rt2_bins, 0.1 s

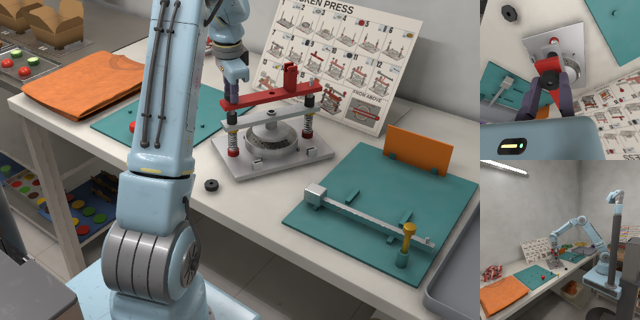R 521 241 1033, 1 0 -100, 51 86 1, 29. Base. Camera -248 -421 1580, 62 51 -59, 63 -78 -2

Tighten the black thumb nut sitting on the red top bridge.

0 130 126 128 128 129 83 252 128 128 128
